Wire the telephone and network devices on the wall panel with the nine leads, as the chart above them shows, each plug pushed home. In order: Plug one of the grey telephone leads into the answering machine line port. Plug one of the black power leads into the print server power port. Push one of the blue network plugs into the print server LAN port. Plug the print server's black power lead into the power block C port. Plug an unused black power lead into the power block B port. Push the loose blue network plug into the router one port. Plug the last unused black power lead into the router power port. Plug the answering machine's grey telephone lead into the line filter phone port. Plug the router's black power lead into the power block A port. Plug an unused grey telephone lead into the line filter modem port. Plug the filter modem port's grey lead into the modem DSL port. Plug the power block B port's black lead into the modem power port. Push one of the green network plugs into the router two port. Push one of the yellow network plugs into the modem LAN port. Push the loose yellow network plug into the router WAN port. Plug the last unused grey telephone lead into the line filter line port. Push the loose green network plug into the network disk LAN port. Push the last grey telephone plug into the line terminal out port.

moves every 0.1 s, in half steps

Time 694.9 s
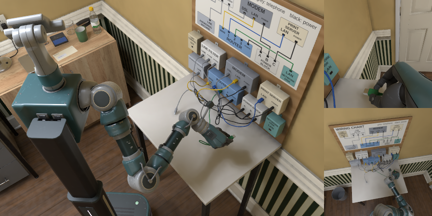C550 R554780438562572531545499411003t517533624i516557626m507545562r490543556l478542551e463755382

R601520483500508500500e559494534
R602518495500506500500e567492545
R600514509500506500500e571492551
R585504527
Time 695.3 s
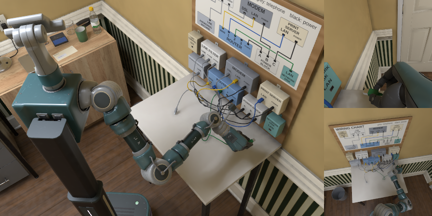C550 R579784435563572528540500409003t517533624i516557626m507545562r490543556l478542551e476753390

R565498540498502499500
R547496540
R536498532
R525500523t500519493i503482492
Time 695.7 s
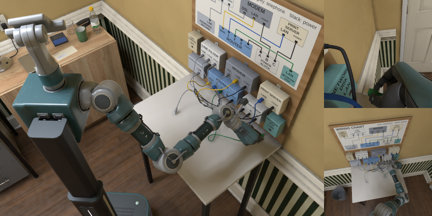C550 R591784443563573527540499408003t518533624i516557626m507545562r490543556l478542551e486752400

R517500515t500512496i502488496
R507498508t500510497i502490497
hold
hold
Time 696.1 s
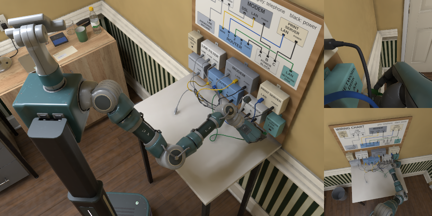C550 R594784445563572527540499408003t517533624i516558626m507545562r490543556l478542551e488751403

hold
hold
hold
R497500501
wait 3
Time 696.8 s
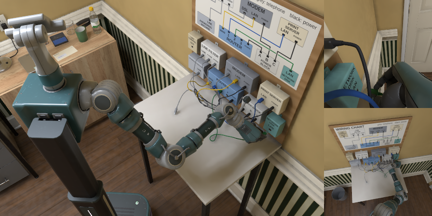C550 R593784445564572527540499408004t517533624i516558626m507545562r490543556l478542551e488751403

R501498503496494498500e509490495
R507498503493486497500
R509498504491482496500
R507498503493484497500
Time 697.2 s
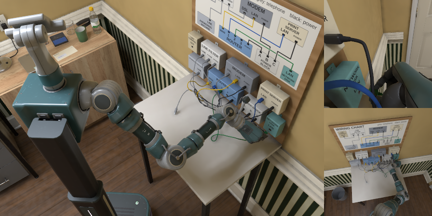C550 R595785446563573529547494412004t517533624i516558626m507545562r490543556l478542551e489750401

R506496505496490498500
R506496505498496499500
R505498504
hold
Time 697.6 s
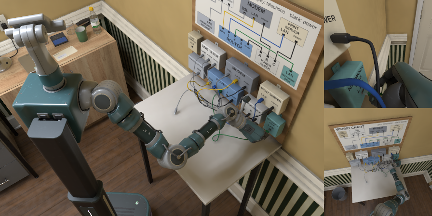C550 R597784447562573530550492414004t517533624i516558626m507545562r490543556l478542551e490749401

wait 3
R497498501
hold
R500498504
R502498505
R503498504
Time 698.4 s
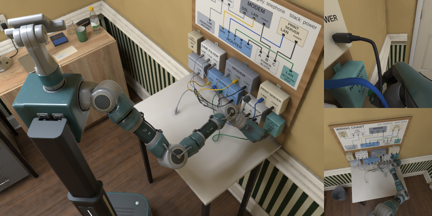C550 R597784447562573530550492414004t517533624i516558626m507545562r490543556l478542551e490749401

R503498504
hold
hold
Rt500512497i502486495
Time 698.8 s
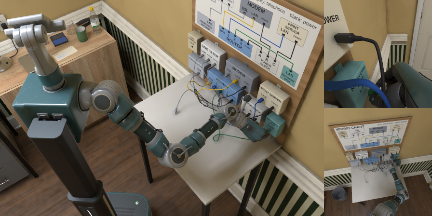C550 R598784447562573530550492414003t517533624i516558626m507545562r490543556l478542551e490749402

Rt499510497i501488496
Rt500512496i502486495
Rt500511497i502488496
Rt500510497i502489496
hold
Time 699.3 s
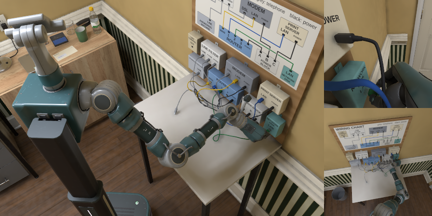C550 R598784447562573530550492414004t517533625i516558626m507545562r490543556l478542551e490749402

hold
R501500503
hold
R501500503t501511497i502488496
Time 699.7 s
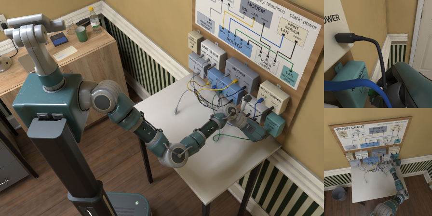C550 R598784448562573530550492414004t516533625i516558626m507545562r490543556l478542551e491748402

Rt501514496i502486495m500500501
Rt501516495i503484494
Rt501518494i503482493
Rt502521492i504479491
R503500504t502522492i504478490
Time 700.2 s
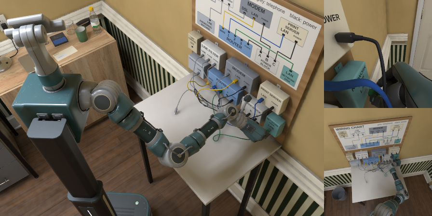C550 R598785448562573530550492414003t516533624i516558626m507545563r490543556l478542551e491748402

hold
hold
R502500505503502495500
R502502505508504488500
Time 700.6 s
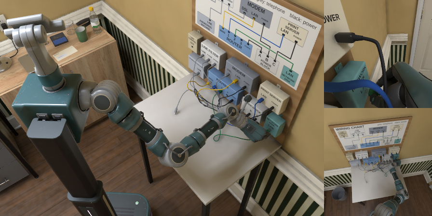C550 R598785448562573530550492414003t516533624i516557625m507545563r490543556l478542551e491749403

R499502506509504485500
R501502507509504486500
R501502507506502492500
hold
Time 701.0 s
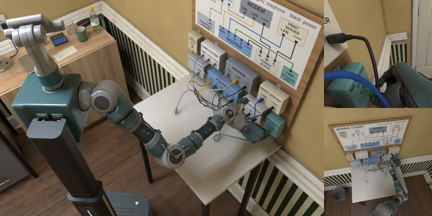C550 R598785448569565532547494412002t515534624i516558626m507545563r490543556l478542551e488752404

R502498505501500498500t504521493
hold
hold
R505498509
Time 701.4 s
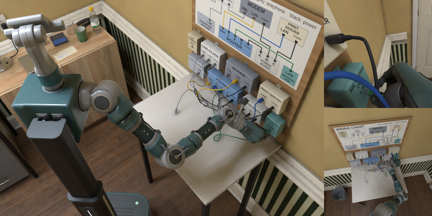C550 R598785448569564532547494412002t515534624i516558626m507545563r490543556l478542551e488752404

R506496510
hold
Rt505521492i504478491
hold
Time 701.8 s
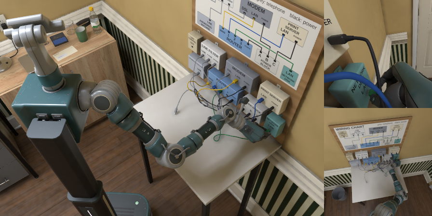C550 R599785448569564532547494412002t515534624i516558626m507545563r490543556l478542551e488751404

hold
R503498508
R503496508t506529487i507469484
R504496511t506532485i507466482
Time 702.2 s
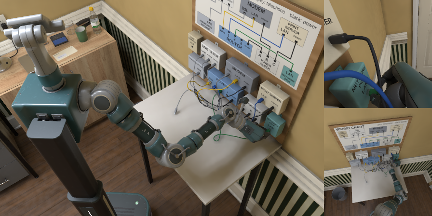C550 R599785448569564532547494412002t516534624i516558626m507545563r490543556l478542551e488752404

R506496511i507465481
Rt506532485
Ri508465481
hold
R505498509
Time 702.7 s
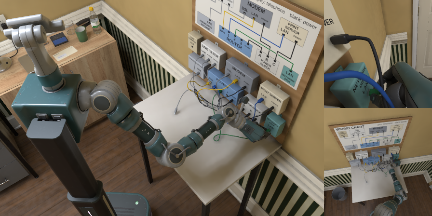C550 R599785449569564532547494412002t516535624i516558626m507545563r490543556l478542551e489752405

hold
R507498514
R508498517e515492511
R508498515
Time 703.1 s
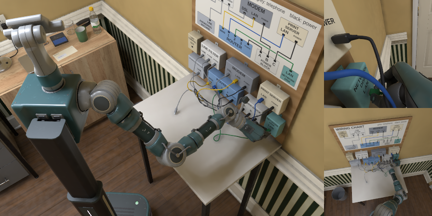C550 R599785449570564532546494412001t516535624i516558626m507545563r490543556l478542551e489751405

hold
hold
R504498511
hold
hold
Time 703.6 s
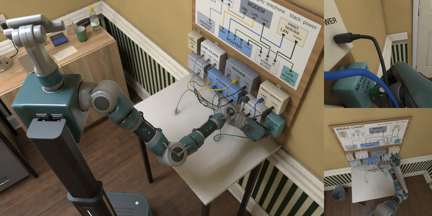C550 R600785450570564532546494412001t516535624i516558626m507545563r490543556l478542551e490751405

R496498503
R492496494
R490496493
Rt506529486i507468483
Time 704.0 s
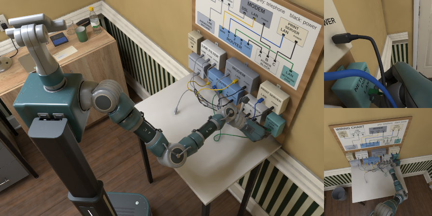C550 R599785449569564533547494412002t517535624i516558626m507545563r490543556l478542551e489751404

R490496498t505531485i507467482
Rt505533484i508465481
hold
hold
R496496498
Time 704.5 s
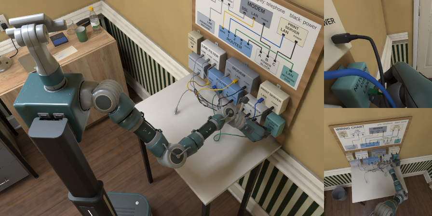C550 R599785449570564532547494412002t518534624i516557626m507545563r490543556l478542551e488751404

R502496501
R504496502
R505496504
R502496501
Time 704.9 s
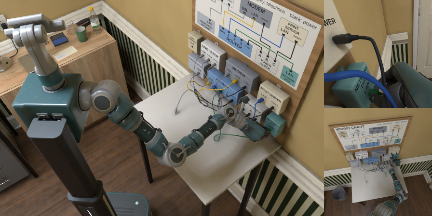C550 R600784449569564532547494412002t517534624i516557626m507545563r490543556l478542551e489751404

R499498497
R497498496
hold
hold
Rt502518494i503481493
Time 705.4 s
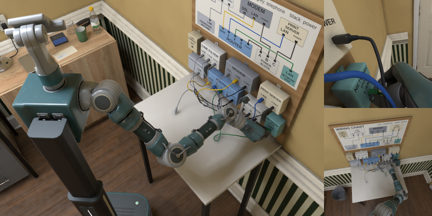C550 R599784449569564532547494412002t518534624i516557626m507545563r490543556l478542551e489751404

Rt500501500i500499500
Rt500499500i500501500
Rt500499500i500501500
Rt501499499i500502499
Rt501498499i500503499
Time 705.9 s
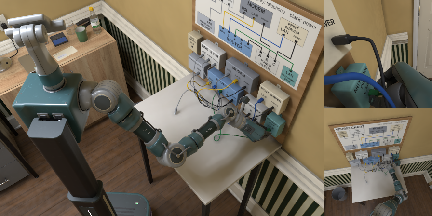C550 R600784449570564532547494412007t517531625i516560626m507545563r490543556l478542551e489751404

Rt499495499i499508499m500498503r500500503l501498502
Rt498495500i499506500m500498505r500499504l500499503
Rt498498500m500499507r500498507l501498506
Rl500499504
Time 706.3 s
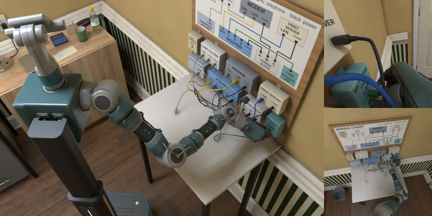C550 R600784449570564532547494412013t516526624i515566625m507543569r490541561l478540555e489751404

R489496495r499500504
R473494483m499500502r500500502l500500502
R455490468m499500502r500500502
R439488456e460504444
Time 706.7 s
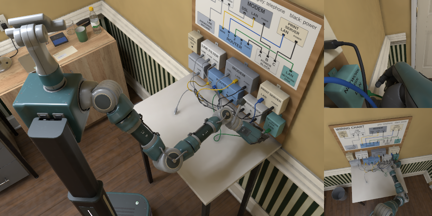C550 R595783446569564532547494412013t516527624i515566625m506543571r490541564l478540558e485752400

R425484453492498498500m500500502r500500502l500500501e452498433
R412482456479492497500m500500502r500499501e447492429
R410480466471488495500e450484432
R414480475466486497500m500501502l501500501e458478438
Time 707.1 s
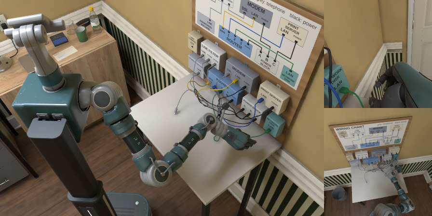C550 R576779436569567527552480417012t516527624i515566625m506543573r490540566l478540559e474751385

R421482485464484496500e469476448
R427486495463484498500l501499501e477476456
R429490504465484499500e485476466
R432492512465484499500e492478474
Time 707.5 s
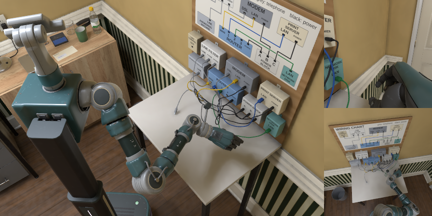C550 R561777434567572517560460431013t516527624i515566625m506544574r490540566l479539560e468745375

R436492518464484501500e500480480
R441494523464484501500e509480486
R446496525466482502500
R447496528466482502500
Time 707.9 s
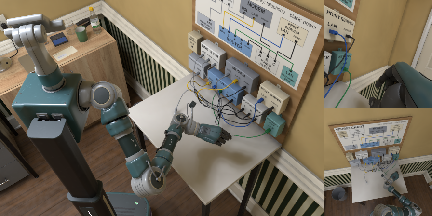C550 R549776438566575506568445451013t516527624i515566625m506544574r490540566l479539560e469741371

R449496529465482503500
R450496532465482503500e527484504
R452498532467484504500e523492507
R454500531466484506500e508506511
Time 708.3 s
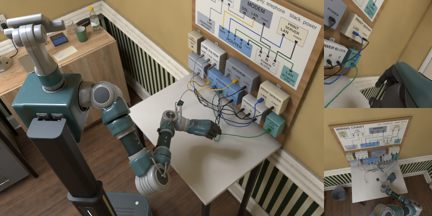C550 R538775444564577495574438475013t516527624i515566625m506544574r490540566l479539560e473739372

R453500533466482506500e505512513
R455498534466482506500
R457500535467482509500e519504516
R459500536467482509500e509512518
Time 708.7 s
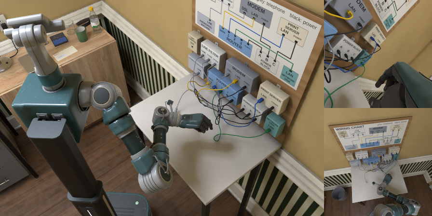C550 R529775450561578484579439500013t516527624i515566625m506544574r490540566l479539560e475741375

R458502533467482509500e506516520
R457500535469482510500e509518522
R467500529476486509500e507514519
Re502508510
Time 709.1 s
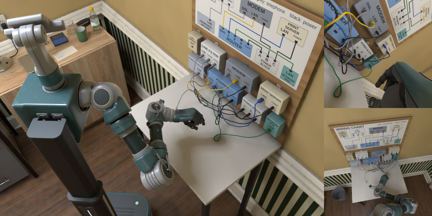C550 R522775456559577476581445520013t516527624i515566625m506544574r490540566l479539560e476744379

R496500505496498503500
hold
R498500499500500500500
R489500508493496501500
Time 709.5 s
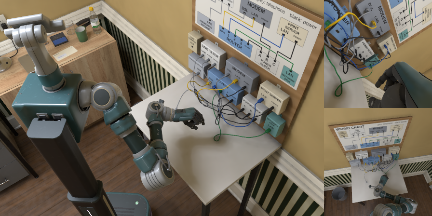C550 R522776456558578475581446521013t516527624i515566625m506544574r490540566l479539560e476744379

R475502521481490507500e509510519
R464502534473484511500e503524530
R462502539468482511500e495534535
R462502539467482513500e488538539
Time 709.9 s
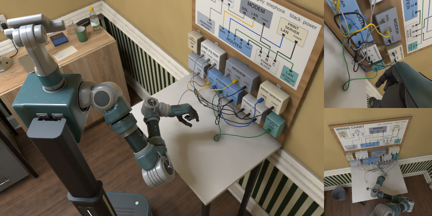C550 R515776462556576466581458540013t516527624i515566625m506544574r490540566l479539560e477749385

R462504539469484514500e486538544
R462506539471484515500e484540548
R463506540470484517500e481540551
R463506540470484517500e479542554
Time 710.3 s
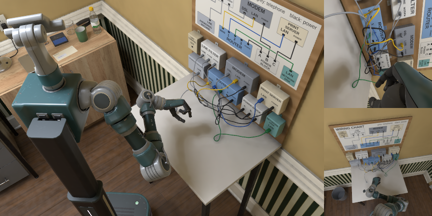C550 R508777470552573456579478557013t516527624i515566625m506544574r490540566l479539560e473757395

R464508543470484517500e476540560
R463510545469484519500e475540563
R465508546471484519500e473536567
R465508546471484519500e471534570
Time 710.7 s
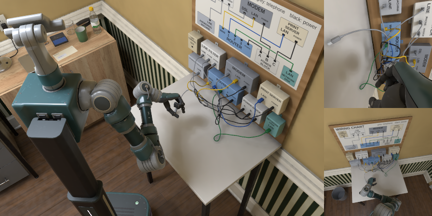C550 R500779479548569446573502568013t516527624i515566625m506544574r490540566l479539560e468766408

R467510546471484519500e468530573
R465510550473484520500e459528578
R465512552472486522500e450526583
R466514553472486522500e445522584
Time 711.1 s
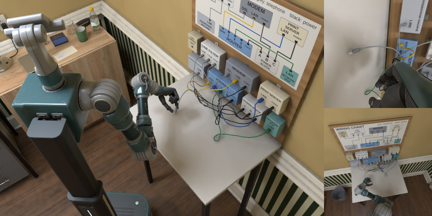C550 R493781489544563437564527572013t516527624i515566625m506544574r490540566l479539560e460772425

R467516555472486522500e458512584
R468520558474486523500e467504584
R470524563474488523500e462498586
R476532566474488523500e464492587
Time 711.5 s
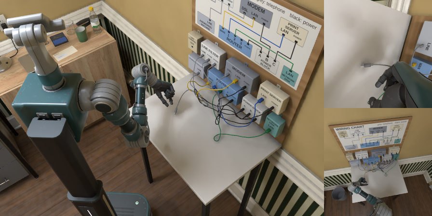C550 R487786502541557428551551569013t516527624i515566625m506544574r490540566l479539560e451773443

R485542568475488526500
R501554563478490523500
R520558551483492516500
R528554535490496511500
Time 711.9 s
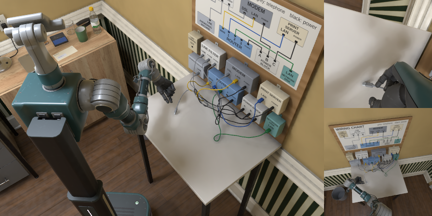C550 R489797514538550422537569562013t516527624i515566625m506544574r490540566l479539560e449770458

R525544523497498505500
R516528512
hold
R500500500
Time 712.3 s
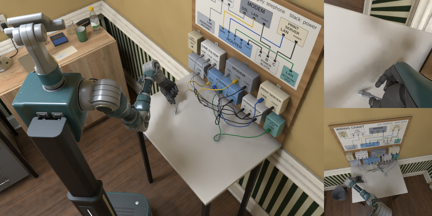C550 R492802517537550422536569562013t516527624i515566625m506544574r490540566l479539560e451768461

hold
hold
R501504489500498500500
R505510480499498502500
R507514475500498504500
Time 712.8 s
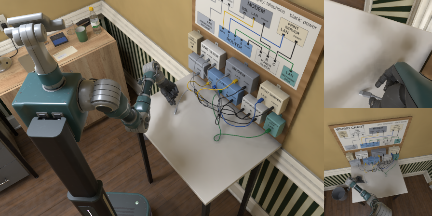C550 R493803515538550422535570563013t516527624i515566625m506544574r490540566l479539560e451769459

R507512475500496504500
R507512475
R507512477499496502500
R506510483
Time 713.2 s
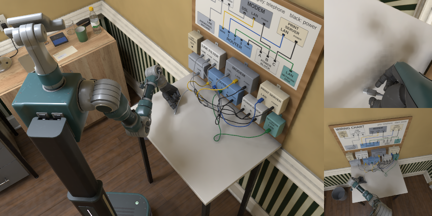C550 R495806511539551423532571563013t516527624i515566625m506544574r490540566l479539560e452771454

R503506488
hold
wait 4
R499498497
hold
